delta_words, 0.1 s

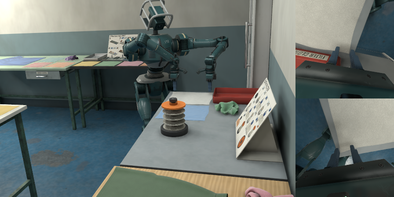R 166 675 2289, 0 100 0, -26 0 -97, 34. L 414 677 2213, 0 100 -1, 27 1 96, 34. Base. Camera 712, -2 31 95, 100 6 0

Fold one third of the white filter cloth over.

R down 1 L right 0 B500500500
